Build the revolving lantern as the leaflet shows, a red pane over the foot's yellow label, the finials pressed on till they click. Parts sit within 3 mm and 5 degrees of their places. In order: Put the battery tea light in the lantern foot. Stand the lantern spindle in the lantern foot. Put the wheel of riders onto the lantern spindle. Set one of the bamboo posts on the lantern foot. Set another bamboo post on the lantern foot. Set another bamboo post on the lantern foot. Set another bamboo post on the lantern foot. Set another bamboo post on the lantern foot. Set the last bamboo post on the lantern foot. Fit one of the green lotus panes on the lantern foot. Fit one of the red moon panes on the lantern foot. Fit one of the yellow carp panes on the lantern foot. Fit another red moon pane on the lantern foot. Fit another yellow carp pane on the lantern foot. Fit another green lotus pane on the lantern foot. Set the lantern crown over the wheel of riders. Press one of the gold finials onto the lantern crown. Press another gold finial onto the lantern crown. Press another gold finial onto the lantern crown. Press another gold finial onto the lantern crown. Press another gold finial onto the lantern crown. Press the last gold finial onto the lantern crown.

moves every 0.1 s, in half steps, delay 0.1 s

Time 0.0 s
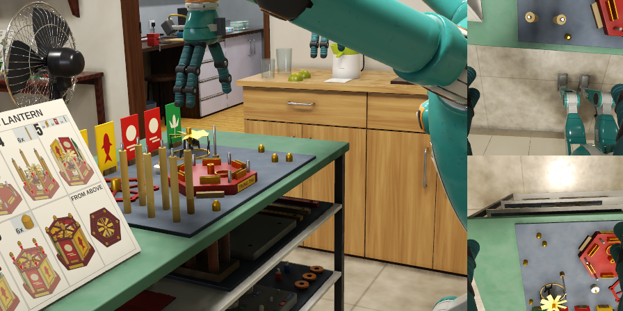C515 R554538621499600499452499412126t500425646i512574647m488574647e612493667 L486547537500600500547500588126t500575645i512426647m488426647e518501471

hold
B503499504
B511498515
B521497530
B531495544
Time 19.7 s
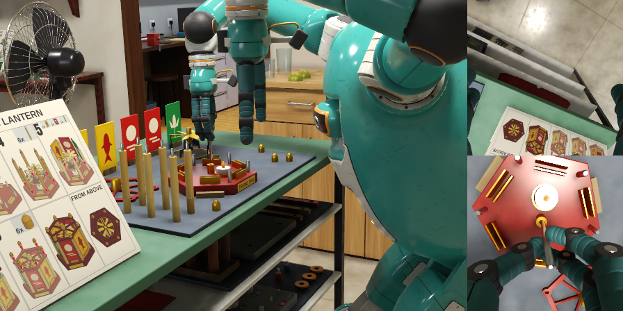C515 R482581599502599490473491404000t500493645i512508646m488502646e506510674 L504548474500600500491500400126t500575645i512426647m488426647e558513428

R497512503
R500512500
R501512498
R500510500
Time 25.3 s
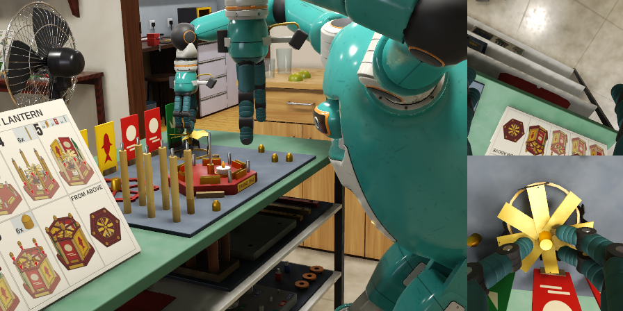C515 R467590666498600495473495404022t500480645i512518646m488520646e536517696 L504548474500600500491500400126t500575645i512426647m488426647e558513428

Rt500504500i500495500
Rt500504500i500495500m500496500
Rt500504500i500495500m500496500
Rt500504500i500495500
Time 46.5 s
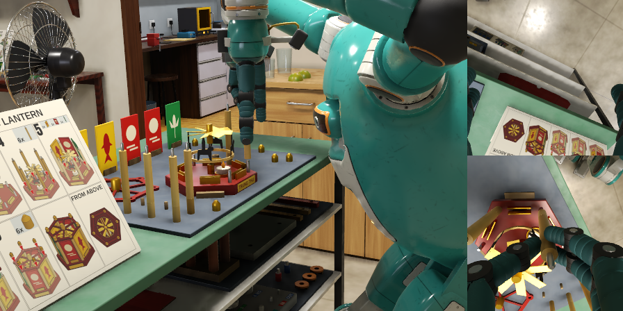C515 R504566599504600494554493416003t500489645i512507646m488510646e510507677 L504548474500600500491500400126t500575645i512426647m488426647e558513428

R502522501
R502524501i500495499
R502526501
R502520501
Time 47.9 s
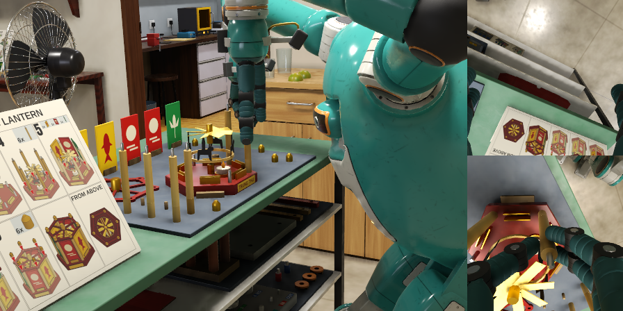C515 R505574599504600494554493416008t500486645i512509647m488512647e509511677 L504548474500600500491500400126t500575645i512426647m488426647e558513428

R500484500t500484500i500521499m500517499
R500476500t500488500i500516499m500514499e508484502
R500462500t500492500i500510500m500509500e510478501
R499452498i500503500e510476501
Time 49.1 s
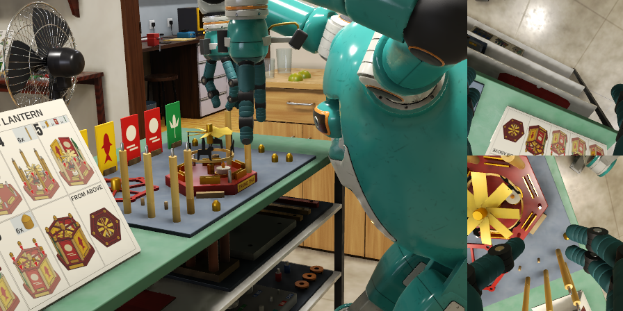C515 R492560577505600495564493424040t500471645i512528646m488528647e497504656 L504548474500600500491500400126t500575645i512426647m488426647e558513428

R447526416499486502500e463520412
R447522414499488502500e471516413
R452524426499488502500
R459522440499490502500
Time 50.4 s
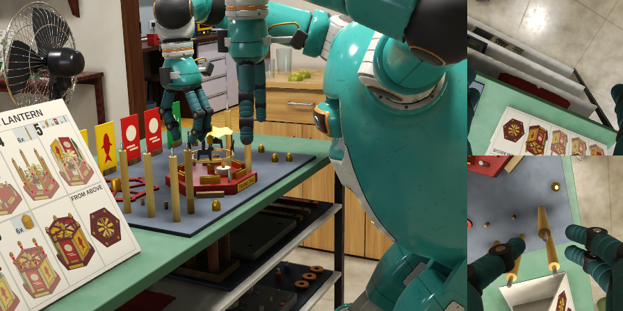C515 R474570551504600496575494434036t500473645i512526646m488526647e486511626 L504548474500600500491500400126t500575645i512426647m488426647e558512428

R498544499t500505500i500496500m500495500
R500542500t500504500i500496500m500495500
R500534500t500504500i500496500m500495500
R500518500t500504500i500496500m500495500e500500500
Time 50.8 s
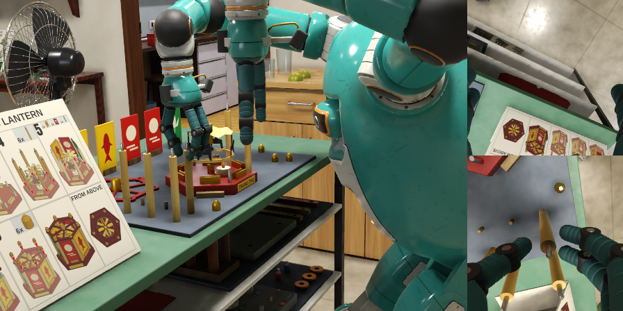C515 R474578551504600497576495435025t500479645i512521646m488520647e484516626 L504548474500600500491500400126t500575645i512426647m488426647e558513428

R500506500t500504500i500496500m500495500e501496502
Rt500504500i500496500m500495500
Rt500504500i500496500m500495500
Rt500504500i500496500m500495500
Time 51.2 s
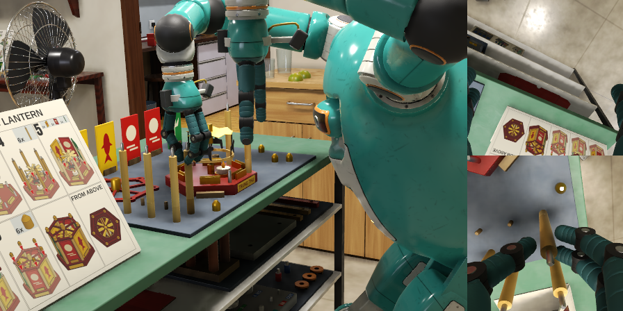C515 R474580551504600496576494435016t500483645i512517646m488515647e484516626 L504548474500600500491500400126t500575645i512426647m488426647e558512428

Rt500504500i500496500m500495500
Rt500504500i500496500m500495500
Rt500504500i500496500m500495500
Rt500499500i500500501m500494500
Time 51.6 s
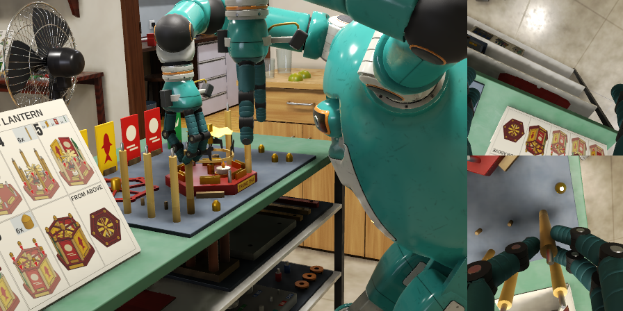C515 R474580551504600496576494435007t500487645i512513647m488510647e484516626 L504548474500600500491500400126t500575645i512426647m488426647e558512428

Rt500502499i500498499m500498499
Rt500506497i500496498m500496498
R500494500t500509496i500494497m500495496
R500486500t500507497i500496498m500496497
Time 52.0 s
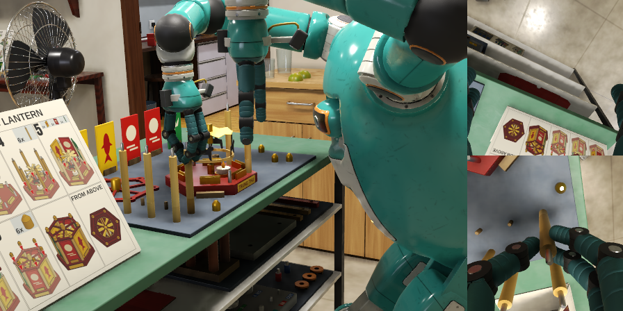C515 R474580551504600496576494435005t500488645i512512646m488507647e484516626 L504548474500600500491500400126t500575645i512426647m488426647e558512428

R500470500t500506498i500495498m500496498
R499458502
R497454512498492499500t500506498i500494498
R490456526498482499500
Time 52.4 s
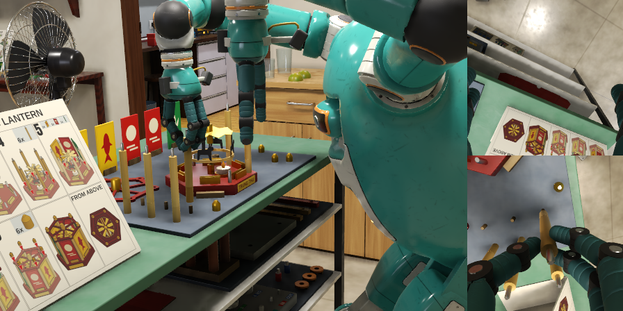C515 R474572551504600496576494435004t500489645i512512646m488507646e485513626 L504548474500600500491500400126t500575645i512426647m488426647e558512428

R484452549500474500500
R476446570500468500500e514476552
R473450582501464498500t500507498m500496499
R473458588501464498500i500493498
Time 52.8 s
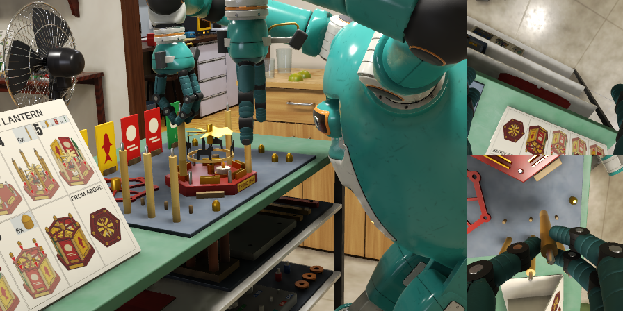C515 R469561564505600496588494453004t500489645i512512646m488507646e487510635 L504548474500600500491500400126t500575645i512426647m488426647e558512428

R472474592501464498500t500507497m500495498
R470488598501462498500i500492497
R474500599501462498500t500508497i500491497m500495498e523510567
R480510598500462500500t500508496e528508568
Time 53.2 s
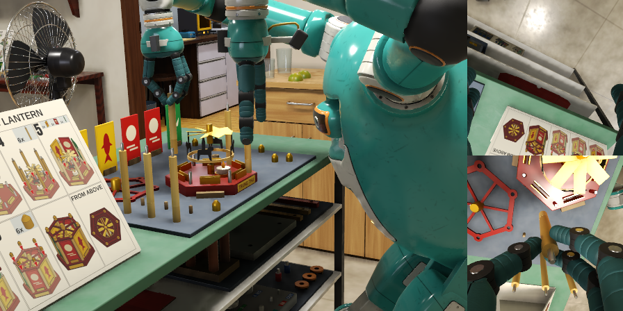C515 R463557584507600498598493479003t500490645i512512647m488505645e491510649 L504548474500600500491500400126t500575645i512426647m488426647e558513428

R495514598500462500500e534512572
R509514598501464498500i500490496e539514574
R527516589501464498500
R541524574502466499500
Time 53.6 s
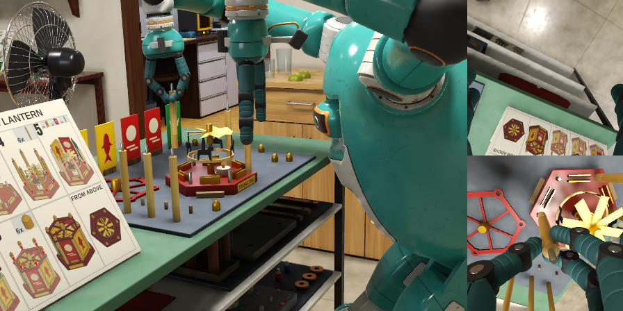C515 R463560606508600500599492507002t500490645i512512647m488504645e498513665 L504548474500600500491500400126t500575645i512426647m488426647e558513428

R540522551502474501500
R531516532500484500500
R518512516501490498500
R510508507t500508497m500498500
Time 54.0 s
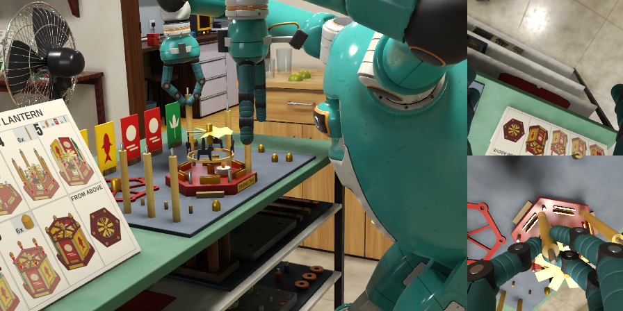C515 R471564616507600502597492524002t500490645i512512647m488504645e506515677 L504548474500600500491500400126t500575645i512426647m488426647e558513428

hold
R502500501500500500500
hold
hold
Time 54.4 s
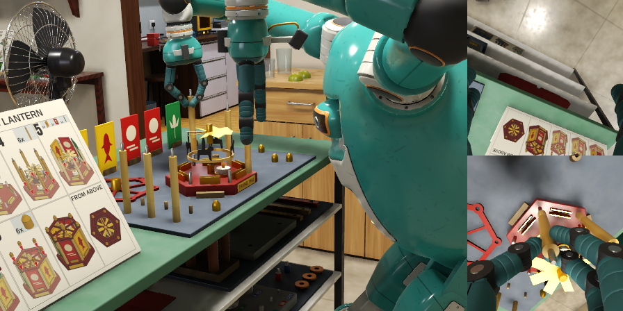C515 R472565617508600502596492526002t500490645i512512647m488505646e507516678 L504548474500600500491500400126t500575645i512426647m488426647e558513428

R498502501
R495506503
R498512501
R500516500
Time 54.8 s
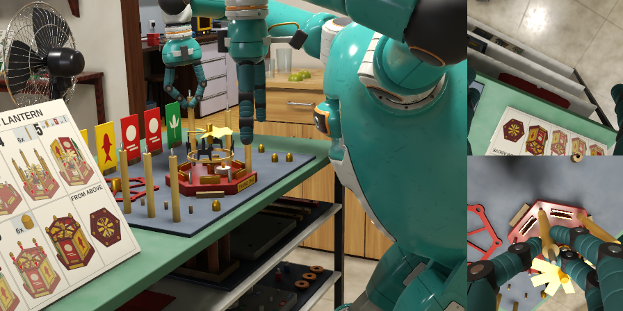C515 R471565617508600502596492526002t500490645i512512647m488505646e507516678 L504548474500600500491500400126t500575645i512426647m488426647e558513428

R500520500
R500522500
R499524498
R501524498
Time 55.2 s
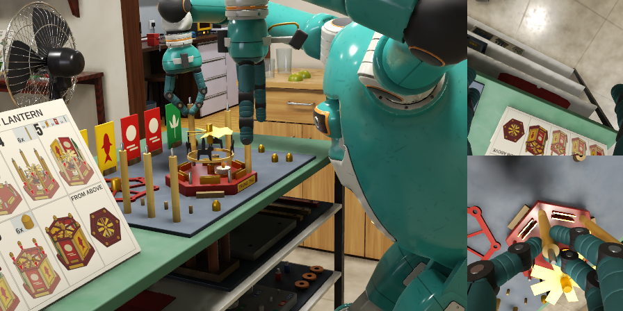C515 R472570617508600502596492525002t500490645i512512647m488505646e507518678 L504548474500600500491500400126t500575645i512426647m488426647e558513428

R501520498
R500512500
R500506500e502496501
hold
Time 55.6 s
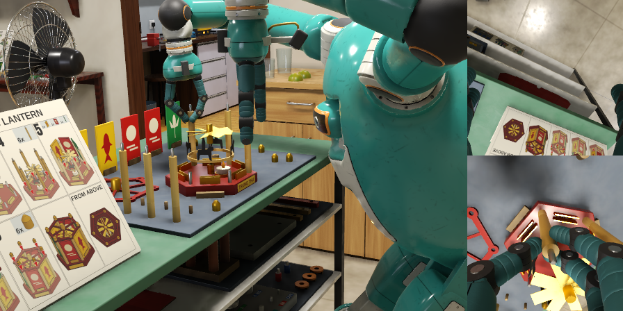C515 R472574617508600502596492526002t500490645i512512647m488505646e507519678 L504548474500600500491500400126t500575645i512426647m488426647e558513428

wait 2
Rt500504498i500494498m500499500
R500498500t500501500i500499500m500499500
R500496500t500498500i500502500m500502500
Rt500497500i500503500m500503500
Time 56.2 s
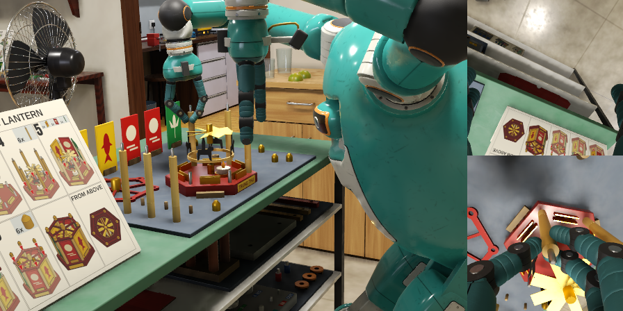C515 R472574617508600502596492526003t500489645i512513647m488505646e507519678 L504548474500600500491500400126t500575645i512426647m488426647e558513428

R500496500t500496500i500504500m500505500
R500492500t500492500i500508500m500514500
R500484500t500485500i500515499m500521500
R500478500i500511499
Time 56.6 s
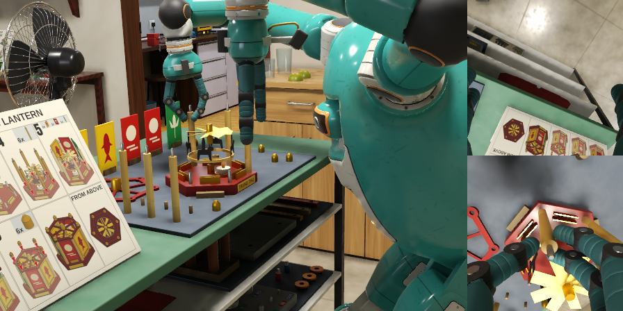C515 R472572617508600502596492526012t500485645i512517647m488510646e507518678 L504548474500600500491500400126t500575645i512426647m488426647e558513428

R500464500t500491500i500507500
R500452500t500496500i500502500
R498448491500510500500
R495450482500522500500
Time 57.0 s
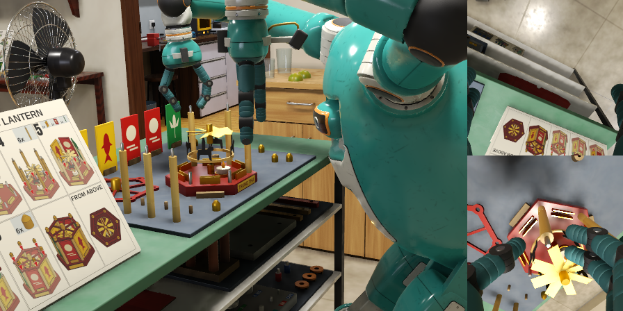C515 R471565617508600502596492526039t500472645i512528647m488527646e507516677 L504548474500600500491500400126t500575645i512426647m488426647e558513428

R488450461500530500500e480472467
R483454441500534500500
R483470429501538502500
R482488424501538502500
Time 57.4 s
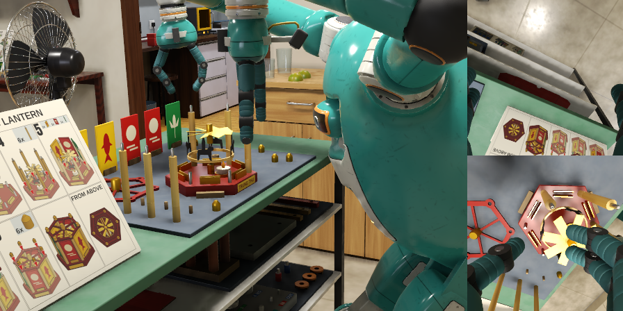C515 R469554609508600500600492505040t500471645i512528646m488528646e503510670 L504548474500600500491500400126t500575645i512426647m488426647e558512428

R481500420499538502500
R482508418500538500500e468494439
R484514418500538500500e471492435
R484516418499538502500e473498436
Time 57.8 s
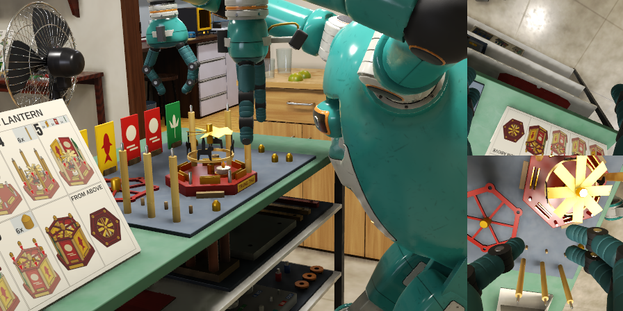C515 R465553591507600499597493476040t500471645i512528646m488528646e495509657 L504548474500600500491500400126t500575645i512426647m488426647e558512428

R486516419499538502500e475500435
R486514419499538502500e479498434
R486516419499538502500e481498428
R487522421499536502500e484502431
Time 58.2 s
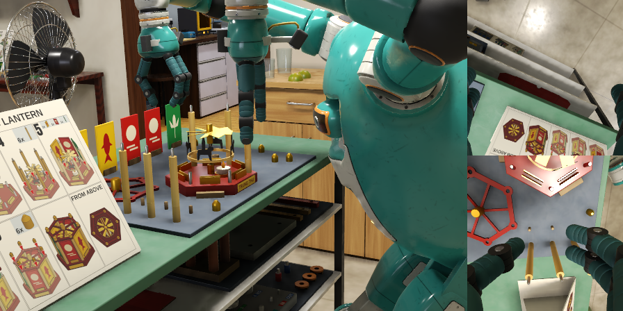C515 R462556573506600497586493449040t500471645i512528646m488528646e489508642 L504548474500600500491500400126t500575645i512426647m488426647e558512428

R484528425499536502500e486508432
R481534428499538502500e490512435
R482536439499534502500
R483534449499528502500
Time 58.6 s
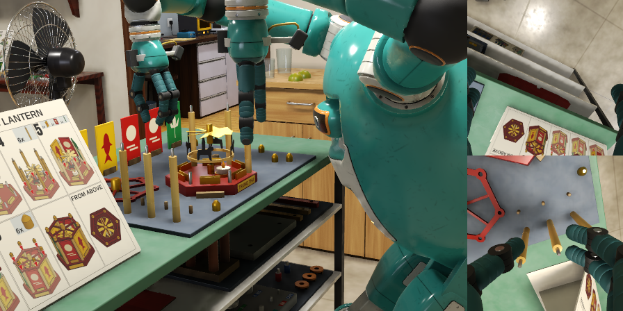C515 R458562556504600496568494427040t500471645i512528646m488528646e486509626 L504548474500600500491500400126t500575645i512426647m488426647e558513428

R487526467500520500500
R491518481500512500500
R496508493499506502500
hold
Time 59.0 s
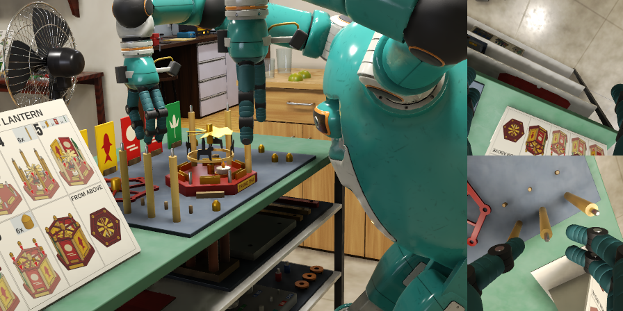C515 R455568548504600496555494417040t500471645i512528646m488528646e485513618 L504548474500600500491500400126t500575645i512426647m488426647e558513428

hold
hold
R499508498t500504500i500496500m500497500
R497518497t500505500i500495500m500496500
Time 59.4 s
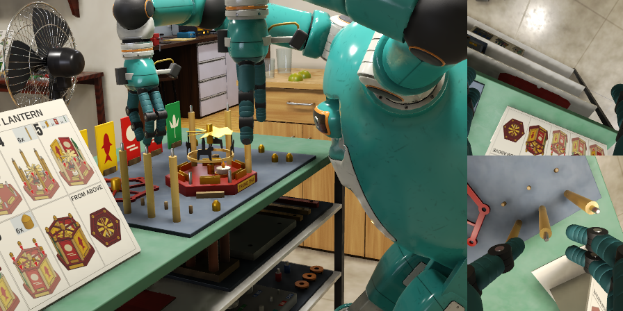C515 R455569548503600495554495416040t500471645i512528646m488528646e485513618 L504548474500600500491500400126t500575645i512426647m488426647e558513428

R498534499
R498544499t500505500i500495500m500496500
R500542500t500505500i500495500m500496500
R500534500m500496500e496514499
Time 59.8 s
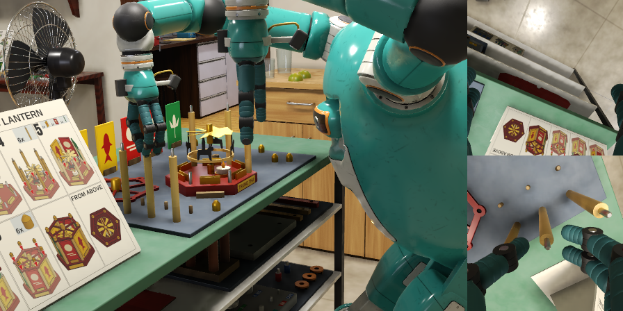C515 R454575548503600495554495416031t500476645i512523646m488524646e484516618 L504548474500600500491500400126t500575645i512426647m488426647e558513428

R500520500t500505500i500495500m500496500e499502498
Rt500505500i500495500m500496500
R500500500m500496500
Rt500505500i500495500m500496500
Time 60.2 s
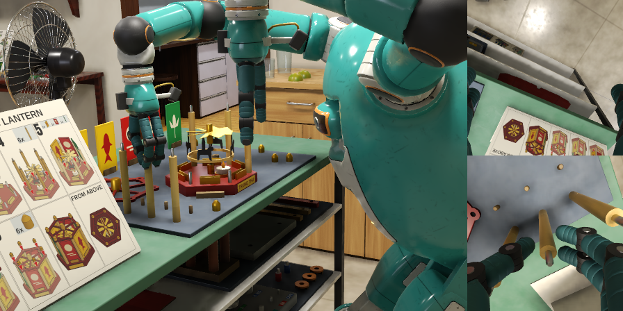C515 R455580548503600495554495416020t500482645i512518646m488519646e484518618 L504548474500600500491500400126t500575645i512426647m488426647e558513428

Rt500504500i500495500m500496500
Rt500504500m500496500
Rt500504500i500495500m500496500
Rt500499500i500499500m500496500
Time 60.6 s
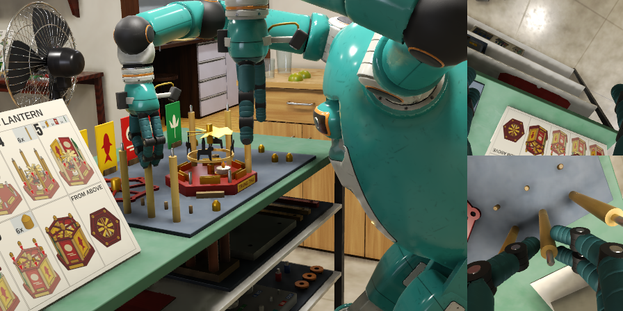C515 R454580548503600495554495416010t500487645i512513647m488515646e484518618 L504548474500600500491500400126t500575645i512426647m488426647e558513428

Rt500499500m500496501
Rm500496501
Rm500495500
Rm500494500
